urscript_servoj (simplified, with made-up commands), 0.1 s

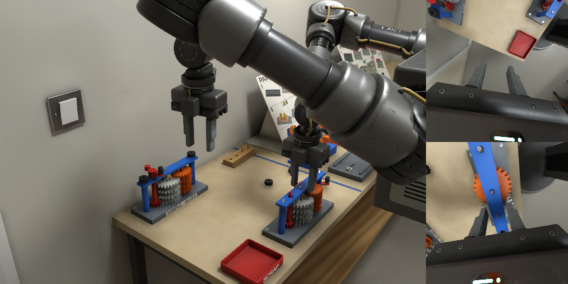R joints 102 -2 -109 119 -68 1 119, 366 -9 917, 0 0 -100, -100 0 0, 38. L joints 130 33 -119 112 -72 28 86, 487 253 1098, 0 0 -100, -98 -18 0, 41. Torso joints 739. Base. Camera -69 867 1487, 58 -69 -42, -77 -64 -2
right: servoj([1.7718, -0.0425, -1.8944, 2.0691, -1.1815, 0.0201, 2.0852])
right: rq_move(167)
left: servoj([2.2621, 0.5674, -2.0845, 1.9576, -1.2542, 0.4847, 1.4934])
left: rq_move(159)
set_torso([0.739])
set_base([0.000, 0.000, 0.0000])

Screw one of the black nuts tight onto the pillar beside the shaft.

right: servoj([1.8151, -0.0212, -1.8582, 2.0944, -1.1947, 0.0666, 2.0957])
left: servoj([2.2623, 0.5666, -2.0840, 1.9579, -1.2542, 0.4847, 1.4945])
left: rq_move(158)
